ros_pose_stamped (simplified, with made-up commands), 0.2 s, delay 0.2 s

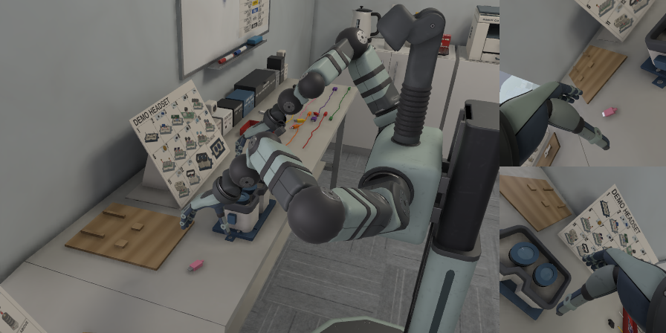R 451 -22 168, -2 -1 -100, 100 2 -2, 81, tips 12 -10 103, 18 89 104, 4 90 105, -10 90 102. L 445 292 129, 0 0 -100, -100 -1 0, 81, tips 13 11 103, 17 -89 104, 3 -90 105, -11 -90 102. Base. Camera 46 1076 752, 31 -83 -47, -93 -37 3
right_pose: {position: {x: 0.4506, y: -0.0220, z: 0.1677}, orientation: {x: -0.698, y: -0.716, z: 0.010, w: 0.004}}
right_gripper: {position: 0.0806}
right_thumb: {thumb_x: 0.0124, thumb_y: -0.0104, thumb_z: 0.1031}
right_index: {index_x: 0.0180, index_y: 0.0887, index_z: 0.1044}
right_middle: {middle_x: 0.0036, middle_y: 0.0896, middle_z: 0.1054}
right_ring: {ring_x: -0.0104, ring_y: 0.0904, ring_z: 0.1022}
left_pose: {position: {x: 0.4449, y: 0.2916, z: 0.1292}, orientation: {x: -0.710, y: 0.704, z: 0.002, w: 0.002}}
left_gripper: {position: 0.0806}
left_thumb: {thumb_x: 0.0126, thumb_y: 0.0112, thumb_z: 0.1027}
left_index: {index_x: 0.0174, index_y: -0.0893, index_z: 0.1041}
left_middle: {middle_x: 0.0031, middle_y: -0.0899, middle_z: 0.1049}
left_ring: {ring_x: -0.0108, ring_y: -0.0904, ring_z: 0.1019}
base: {forward: 0.0000, left: 0.0000, turn_left: 0.000}

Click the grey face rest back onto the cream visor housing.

right_pose: {position: {x: 0.4474, y: -0.0574, z: 0.1806}, orientation: {x: -0.698, y: -0.716, z: 0.010, w: 0.004}}
right_thumb: {thumb_x: 0.0133, thumb_y: -0.0098, thumb_z: 0.1038}
right_index: {index_x: 0.0180, index_y: 0.0889, index_z: 0.1044}
right_middle: {middle_x: 0.0036, middle_y: 0.0900, middle_z: 0.1053}
right_ring: {ring_x: -0.0103, ring_y: 0.0904, ring_z: 0.1022}
left_pose: {position: {x: 0.4448, y: 0.2919, z: 0.1288}, orientation: {x: -0.710, y: 0.704, z: 0.002, w: 0.002}}
left_thumb: {thumb_x: 0.0125, thumb_y: 0.0110, thumb_z: 0.1027}
left_index: {index_x: 0.0174, index_y: -0.0895, index_z: 0.1044}
left_middle: {middle_x: 0.0032, middle_y: -0.0906, middle_z: 0.1048}
left_ring: {ring_x: -0.0107, ring_y: -0.0907, ring_z: 0.1019}
base: {forward: 0.0000, left: -0.0001, turn_left: 0.000}
